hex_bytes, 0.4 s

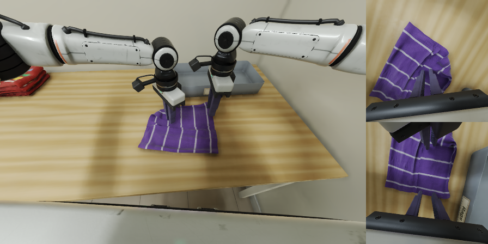R 114 371 347, 0 100 0, -4 0 100, 32. L -51 403 325, -1 100 1, -60 -2 80, 14. Base. Head 3 53. Camera 434, 0 80 61, 100 0 0

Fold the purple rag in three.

800800800800800800C037F17FD8B17F37ED7A4E41800800800800800
